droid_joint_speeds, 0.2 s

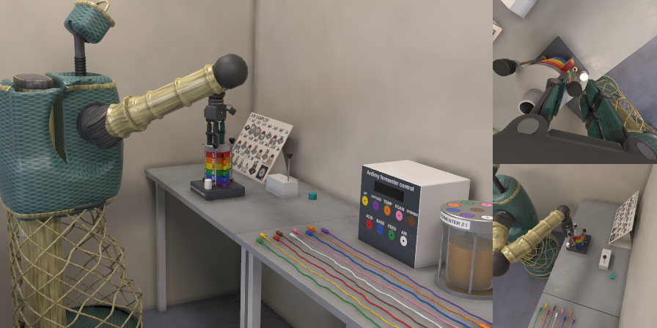R joints 126 44 65 126 -69 -77 134, 566 -120 250, 0 0 -100, -87 -50 0, 33. Torso joints 570. Base. Camera -618 -2487 780, 48 85 -23, 87 -49 2

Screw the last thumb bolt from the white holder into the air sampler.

[0.09, 0.00, 0.03, -0.03, 0.11, -0.06, -0.06, 0.71, 0.000, 0.000, 0.000, 0.00]
